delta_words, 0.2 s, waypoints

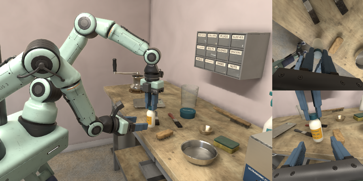R 15 401 808, 78 24 58, 60 0 -80, 70. L 68 339 848, 0 100 0, 74 0 -67, 23. Camera 467, 0 30 95, 100 0 0

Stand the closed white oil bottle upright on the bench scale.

R left 26 up 14 near 19 L up 14 tipaway 0 close 7
